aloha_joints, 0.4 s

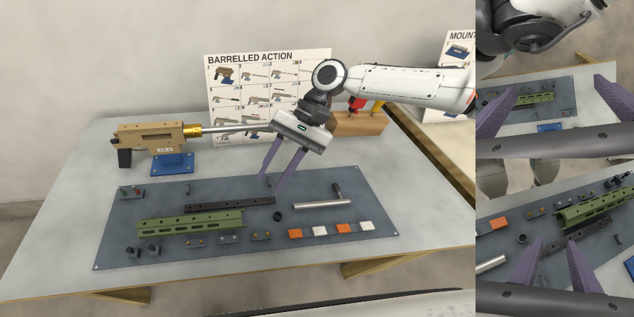R joints 89 43 -102 91 125 -74 71, 410 -116 923, -35 45 -82, 55 81 21, 40. L joints 23 125 36 132 -23 102 -125, 166 256 1209, 0 0 -100, 0 100 0, 128. Torso joints 382. Base. Head -6 51. Camera 146 -8 1345, 63 -7 -78, -10 -99 0
[0.394, 2.178, 0.636, 2.298, -0.402, 1.787, -2.181, 1.00, 1.559, 0.747, -1.773, 1.592, 2.174, -1.294, 1.231, 0.32, 0.382, 0.000, 0.000, 0.000, -0.103, 0.888]

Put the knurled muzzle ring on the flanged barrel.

[0.391, 2.185, 0.640, 2.286, -0.399, 1.793, -2.186, 1.00, 1.477, 1.089, -1.880, 1.820, 2.264, -0.997, 1.574, 0.32, 0.379, 0.000, 0.000, 0.000, -0.103, 0.888]
